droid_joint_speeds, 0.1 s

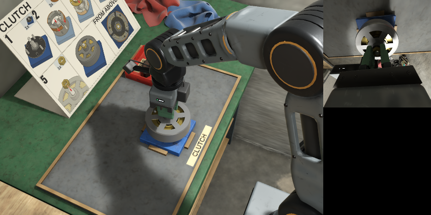R joints 22 16 115 0 49 -29, 427 -153 115, 0 -1 -100, 12 -99 1, 18. Torso joints 470. Base. Camera 180 355 822, 29 -56 -78, -90 -44 -2

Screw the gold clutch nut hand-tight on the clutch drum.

[-0.01, 0.01, -0.01, -0.04, 0.01, 2.21, 1.00, 0.000, 0.000, 0.000, 0.00]
